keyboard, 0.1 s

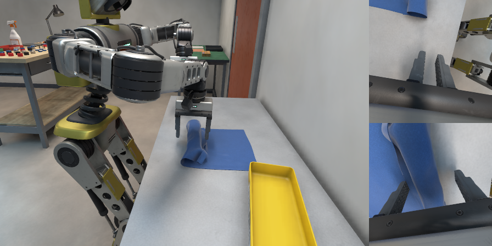R 31 350 669, -2 100 0, -100 -2 7, 83. L -2 261 897, -2 93 -38, -100 0 6, 20. Base. Camera 1241, 1 42 91, 100 -2 0

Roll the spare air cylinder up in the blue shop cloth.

R> d1 f5 w1 l6 x23
